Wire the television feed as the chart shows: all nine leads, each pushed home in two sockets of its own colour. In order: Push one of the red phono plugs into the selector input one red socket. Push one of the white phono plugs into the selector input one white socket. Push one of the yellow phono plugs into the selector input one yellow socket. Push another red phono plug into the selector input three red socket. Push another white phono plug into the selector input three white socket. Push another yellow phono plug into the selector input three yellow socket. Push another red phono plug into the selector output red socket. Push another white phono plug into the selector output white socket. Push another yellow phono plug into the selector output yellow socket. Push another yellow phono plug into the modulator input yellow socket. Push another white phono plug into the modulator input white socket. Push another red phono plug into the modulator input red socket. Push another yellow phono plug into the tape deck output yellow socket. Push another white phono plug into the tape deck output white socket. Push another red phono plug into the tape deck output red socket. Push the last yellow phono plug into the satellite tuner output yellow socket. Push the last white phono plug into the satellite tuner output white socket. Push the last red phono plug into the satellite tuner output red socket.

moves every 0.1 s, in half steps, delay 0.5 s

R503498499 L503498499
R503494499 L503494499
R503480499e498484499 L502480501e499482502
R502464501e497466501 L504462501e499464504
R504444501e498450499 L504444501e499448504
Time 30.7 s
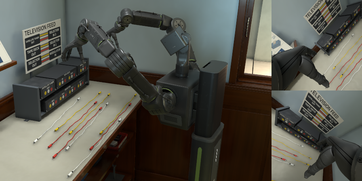C521 R467634763500600500412500548080t513490603i518589604m503590605r489590602l476588586e561606765 L428632675500600500588500452081t513510603i518411604m503410605r489410602l476412586e486611602

R504436499e496446499 L504436499e499444504
R504436499e496446499 L503436499e499444504
R503440499e496446499 L503440499e499444504
R502444501e496446499 L502442501e499446504
R502448501e497448501 L502448501e497448501
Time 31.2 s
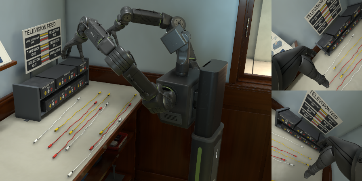C521 R467630763500600500412500548080t513490603i518589604m503590605r489590602l476588586e560604765 L428628675500600500588500452081t513510603i518411604m503410605r489410602l476412586e486609602

R503460499e499450504 L503460499e497452497
R503476499
L503490499
hold
hold
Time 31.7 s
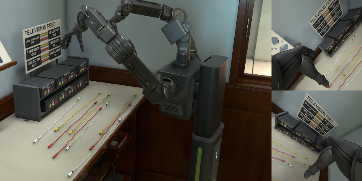C521 R467617763500600500412500548080t513490603i518589604m503590605r489590602l476588586e560593765 L428615675500600500588500452081t513510603i518411604m503410605r489410602l476412586e486597602

hold
R501506498498498499500
R497522491495494496500
R491546482490488492500
R484572473485482489500
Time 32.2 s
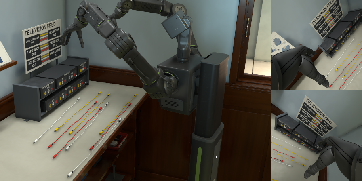C521 R467614763500600500412500548080t513490603i518589604m503590605r489590602l476588586e560586766 L428612675500600500588500452081t513510603i518411604m503410605r489410602l476412586e486591602

R479598461478476484500
R479618449470470482500
R485636438463464479500e444582553
R493648426454462480500e444600559
R503658417448460480500e445618562
R514658408441460480500e450632559
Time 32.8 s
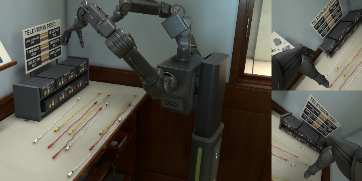C521 R465620761504600496410505543080t513490603i518589604m503590605r489590602l476588586e558589768 L428612675500600500588500452081t513510603i518411604m503410605r489410602l476412586e486591602

R526654403436462483500e458646555
R540646400430464483500e470658551
R552636403427470486500e485668545
R560620409424476489500e500674538
R566606417423486491500e518680529
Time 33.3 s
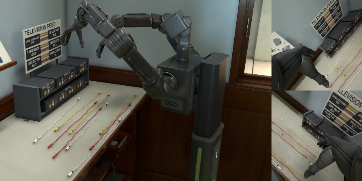C521 R462648747522594473405526516080t513490603i518589604m503590605r489590602l476588586e547605778 L428612675500600500588500452081t513510603i518411604m503410605r489410602l476412586e486591602

R569592426422492493500e537678521
R569578439426500494500e553670512
R569568452430508495500e567660502
R567560464434514495500e580644495
R565554476441518495500e589630488
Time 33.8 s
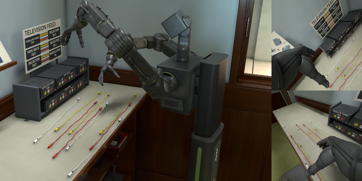C521 R470677726542570441409535477080t513490603i518589604m503590605r489590602l476588586e542636788 L428612675500600500588500452081t513510603i518411604m503410605r489410602l476412586e486591602

R563548483448520493500e592612483
R558542490454522493500e593594481
R554538497463524492500e591576480
R548534501469524492500e585562480
R543530504475522494500e577548479
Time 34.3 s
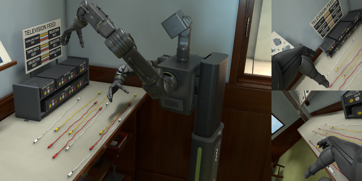C521 R483692712544531415410521462080t513490603i518589604m503590605r489590602l476588586e553669791 L428612675500600500588500452081t513510603i518411604m503410605r489410602l476412586e486591602

R539526505479518493500e566536480
R532522505483516494500
R525516502489512496500
R518510502492508497500
R510506501
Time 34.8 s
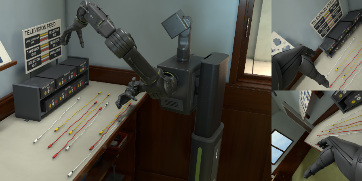C521 R494699710530501405406514471080t513490603i518589604m503590605r489590602l476588586e571688787 L428612675500600500588500452081t513510603i518411604m503410605r489410602l476412586e486591602

hold
R503500499
hold
hold
hold
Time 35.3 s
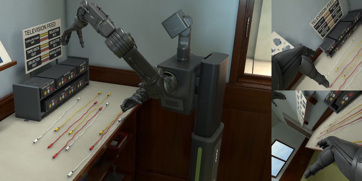C521 R500703711519489402403515479080t513490603i518589604m503590605r489590602l476588586e583693784 L429612675500600500588500452081t513510603i518411604m503410605r489410602l476412586e486591602

hold
R503498499
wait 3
R499504496501502496500
R494516487503506486500
R482532477505510474500e486506497
R471546467506518462500e479508495
R461558459507526454500e472508495
R456560456504536451500e464504494
R453554457497544453500e460502495
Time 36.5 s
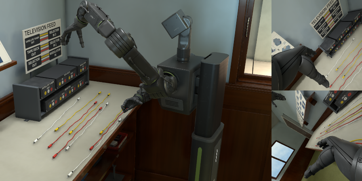C521 R500704711518488402403516480080t513490603i518589604m503590605r489590602l476588586e583693784 L428612675500600500588500452081t513510603i518411604m503410605r489410602l476412586e486591602

R452542467491554465500e456498498
R456524481485558482500e454490504
R465516509486554510500l495505498e465488505
R478504533488544540500l493508496e489500501
R501506492499492496500l493508496e505506497
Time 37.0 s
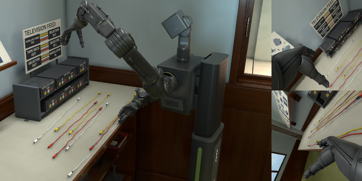C521 R493713704502489401409541493080t513490603i518589604m503590605r489590602l476588586e579695783 L428612675500600500588500452081t513510603i518411604m503410605r489410602l476412586e486591602

Rl492507496
R511502485482486483500l491508496
Rl490509495
hold
hold
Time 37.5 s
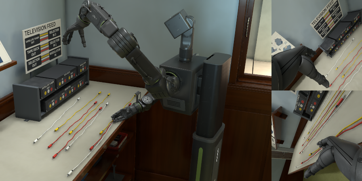C521 R484716704467493406415545527080t513490603i518589604m504590605r490591602l482583588e567685788 L431611673500600501588501452081t513510603i518411604m503410605r489410602l476412586e486591602

R513502481l486509495
Rm498501500l486509495
Rl485509494
Rl484510494
Rm501500500l484509493
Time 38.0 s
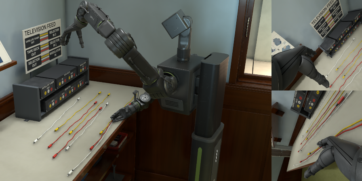C521 R483716705470492405417551522080t513490603i518589604m505589605r492592601l484584587e566683789 L428612675500600500588500452081t513510603i518411604m503410605r489410602l476412586e486591602

Rl483509493 L501500498
R503504491l482509493e512516489 L501496498
R503494491e512506489 L501486498e500486500
R503480492l481509493e511490491 L501472498e500470500
R504462493l481507493e504468495 L501454498e499456502
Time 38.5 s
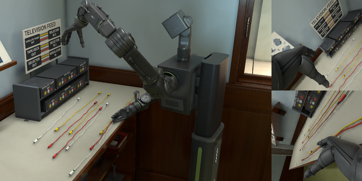C521 R484716704471490405416550520080t513490603i518589604m503590605r491593601l483587585e568685788 L429611675500600500588500452081t513510603i518411604m503410605r489410602l476412586e486591602

R504444493e497446501 L501438498e501446504
R506438496l488502496e497438503 L503434499e499444504
R504434499l502497502e495438503 L504436499e499442504
R503440499l510496503e497442501 L504442499e499444502
R501442498l512496504e500446500 L503444499e499446502
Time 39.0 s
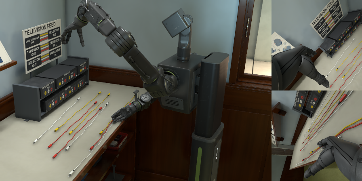C521 R484714703471489405416551520080t513490603i518589604m504590605r490591602l478592583e568684787 L429610675500600500588500452081t513510603i518411604m503410605r489410602l476412586e486589602

R501446498l508497502e501450498 L503446499e497448501
R503448499l504499501e503452497 L503448499e497448501
R503446499e501450498 L503448499e497448501
R503446499e501450498 L503448499e497448501
R503448499e501450498 L503448499e497448501
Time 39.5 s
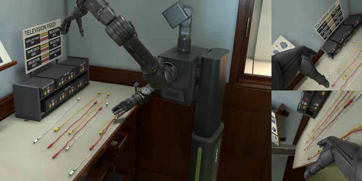C521 R485702703471488405417553518080t513490603i518589604m504590605r490590602l468591584e568672788 L429597675500600500588500452081t513510603i518411604m503410605r489410602l476412586e486578602

R503456499e506460494 L503456499e498448499
R503470499e510474491 L503470499e499458497
Le499476497
hold
hold
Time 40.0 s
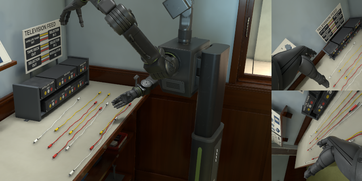C521 R485691702471488405417553518080t513490603i518589604m504590605r490590602l476587586e568662788 L429586675500600500588500452081t513510603i518411604m503410605r489410602l476412586e486567602

hold
hold
R502496494499500502500
R505492485497496501500
R509484467492492504500
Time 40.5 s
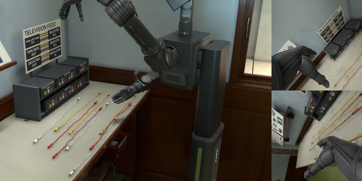C521 R485685702471488405417553518080t513490603i518589604m504590605r490590602l477587586e569656787 L429580675500600500588500452081t513510603i518411604m503410605r489410602l476412586e486559601

R514476452486488504500
R517464438481486506500
R521452433476484509500e529574444
R524438434472486514500e541582429 L504498499
R527428446468488519500e557588414
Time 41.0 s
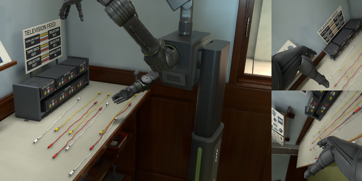C521 R485685701472487405416552517080t513490603i518589604m504590605r490590602l477587586e569657786 L428580675500600500588500452081t513510603i518411604m503410605r489410602l476412586e486559601

R530424468464492524500e574588398
R531426496464500526500e592584385
R535434527463510528500e606574373
R541450554467518529500e620560363
R551472581471528528500e629540356
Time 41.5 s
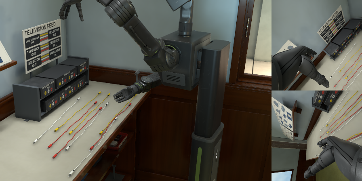C521 R488676689484472406413548501080t513490603i518589604m504590605r490590602l477587586e573668778 L428580675500600500588500452081t513510603i518411604m503410605r489410602l476412586e486559602

R564494598479536525500e634518353
R580514607487540521500e633496355
R595530606495542515500e627476361
R606540599502542511500e618460371
R612544586509540505500e605448383 L502498501
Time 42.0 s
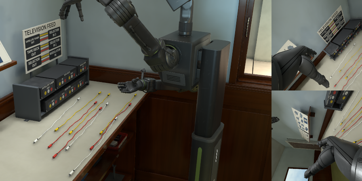C521 R495662691489448415405531494080t513489603i518589604m504590605r490590602l477587586e591684756 L429580675500600500588500452081t513510603i518411604m503410605r489410602l476412586e486559602

R613540572512536502500e589442399
R603534556513530500500e572444417
R590526541511522498500e553450436
R567518527509516497500
R543510517
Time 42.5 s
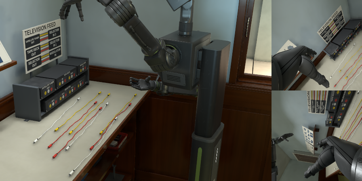C521 R512665712473442423404519520080t513489603i518589604m504590605r490590602l477587586e617683728 L429580675500600500588500452081t513510603i518411604m503410605r489410602l476412586e486559602

hold
hold
hold
hold
hold
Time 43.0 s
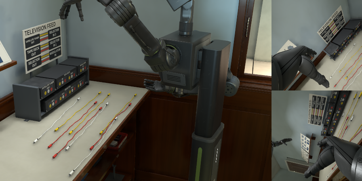C521 R530672722457449425410518539080t513489603i518589604m504590605r490590602l477587586e632672712 L429580675500600500588500452081t513510603i518411604m503410605r489410602l476412586e486559602

B505500495
B517499485
R499500502 B528498475
B531498472
B524499479
R502500501
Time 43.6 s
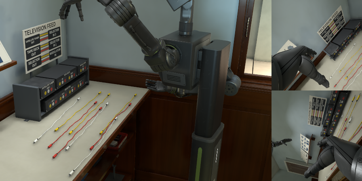C521 R531672723457450425410518540080t513489603i518589604m504590605r490590602l477587586e633671710 L429580675500600500588500452081t513510603i518411604m503410605r489410602l476412586e486559602

hold
hold
hold
hold
hold
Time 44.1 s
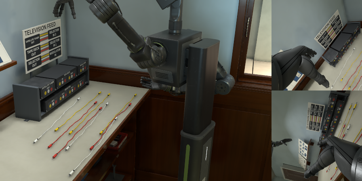C521 R523673734451450429413519546080t513489603i518589604m504590605r490590602l477587586e626671712 L416582695501600499584499445081t513510603i518411604m503410605r489410602l476412586e471559615

hold
hold
hold
hold
hold
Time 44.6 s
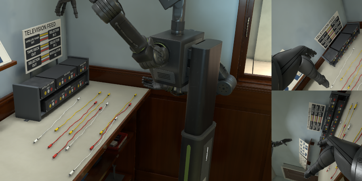C521 R526672732451450429413518547080t513489603i518589604m504590605r490590602l477587586e626671712 L420580692500600500584500445081t513510603i518411604m503410605r489410602l476412586e471559615

hold
hold
R502508501e500508500 L503506499e500508500
R503520499e500520500 L504518499e500520500
R503534499e500536500 L504534499e500536500
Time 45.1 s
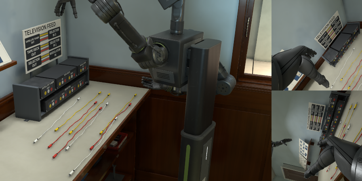C521 R526672732451450429413518547080t513489603i518589604m504590605r490590602l477587586e626670712 L419580692500600500584500445081t513510603i518411604m503410605r489410602l476412586e471559615

R503548499e500548500 L503548499e500548500
R502562501e498556499 L502562501e499558497
R502568501e496560499 L502566501e497560495
R502564501e496558499 L502562501e499558497
R502558501e498556499 L503558499e499556497
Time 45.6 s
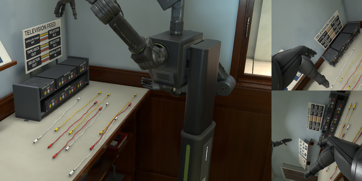C521 R526674732451450429413518546080t513489603i518589604m504590605r490590602l477587586e626672712 L419582692500600500584500445081t513510603i518411604m503410605r489410602l476412586e471560615

R503552499e500554500 L503552499e500554500
R503552499e502554501 L503550499e500554500
R503552499e502554501 L503552499e500554500
R502552501e500554500 L504552501e500554500
R500552500e500554500 L504554501e500554500
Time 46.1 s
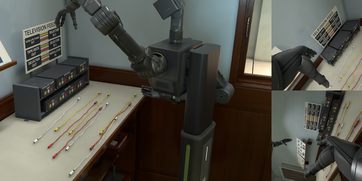C521 R526687732451450429413518546080t513489603i518589604m504590605r490590602l477587586e625683712 L419595692500600500584500445081t513510603i518411604m503410605r489410602l476412586e470571615

R500552500e500554500 L502552501e500554500
R502552501e500554500 L503552499e500554500
R502554501e500554500 L503552499e500554500
R502554501e500554500 L503552499e500554500
R503552499e502554501 L502550501e502552501
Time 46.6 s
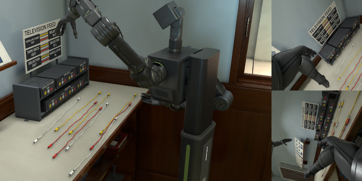C521 R526698732451450429413518546080t513489603i518589604m504590605r490590602l477587586e625694712 L419606692500600500584500445081t513510603i518411604m503410605r489410602l476412586e470583615

R503544499e504552501 L502544501e503552505
R503532499e504542501 L502532501e503542505
R502518501
hold
hold
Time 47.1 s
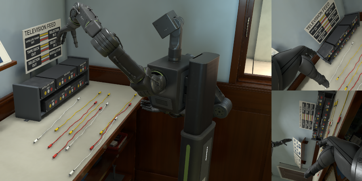C521 R526709732451450429413518546080t513489603i518589604m504590605r490590602l477587586e625705712 L419617692500600500584500445081t513510603i518411604m503410605r489410602l476412586e470594615

hold
Lm500501500
L503500499i498500500m500513500r500507501l500501501
Li497500500m500540488r500532497l501517506
Li496500500m501547471r501553476l505544499
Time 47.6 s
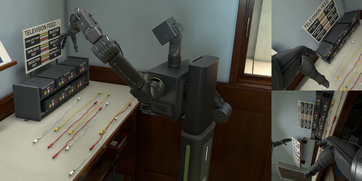C521 R526714732451450429413518546080t513489603i518589604m504590605r490590602l477587586e626712712 L419622692500600500584500445081t513510603i518411604m503410605r489410602l476412586e471601615

Li497500500m502537460r502548460l506553476
Li498500500m502517468r502525458l504537460
Lr501505474
Lr500500492l500500485
Lr500500496l501499495
L502502501m500500499r500500498
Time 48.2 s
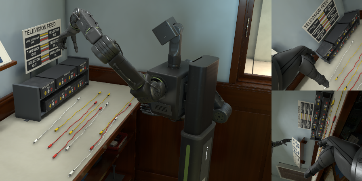C521 R526714732451450429413518546080t513489603i518589604m504590605r490590602l477587586e626712712 L419622692500600500584500445065t513510603i514411604m504454587r491453591l479442591e471601615

L500510506501502498500
L494526513504504495500l500500499e480518502
L486546523507506492500e464534500
L479570531513508487500e448552497
L475590536518510483500e439570494
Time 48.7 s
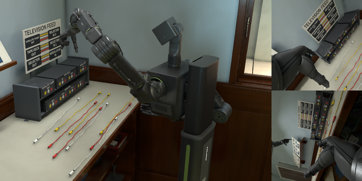C521 R526714732451450429413518546080t513489603i518589604m504590605r490590602l477587586e626712712 L419622692500600500584500445061t513511603i513411604m505464563r491466557l482467552e471601615

L473610535522510480500e432588490
L471622530527506477500e432606483
L468632521529502476500e437620474
L466638507534496475500e448630466
L465640490536490476500e462638456
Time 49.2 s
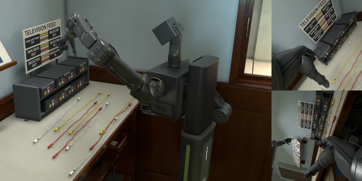C521 R526714732451450429413518547080t513489603i518589604m504590605r490590602l477587586e626712712 L417630696506600504582498442061t513511603i513411604m505464562r492466555l482467550e466605616

L465638471535484478500e481638445
L464632450532478481500e501628435
L465624433526474486500e517614432
L468614420522472491500e531594428
Re500500500 L471600410516470495500e541576429
